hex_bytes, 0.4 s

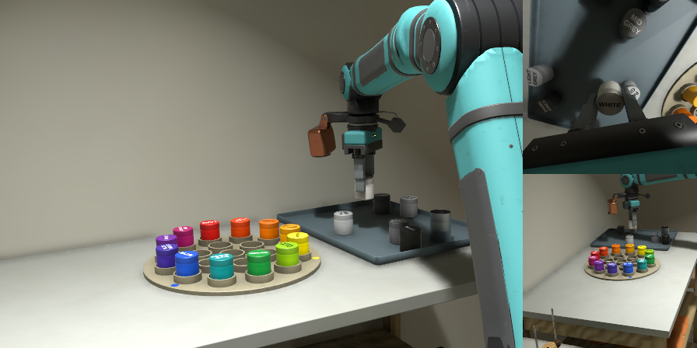R 215 253 1282, 1 100 0, -51 0 -86, 40. Camera 362, -1 17 99, 100 5 0

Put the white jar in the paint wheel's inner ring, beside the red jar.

504BB77FB800800800B08
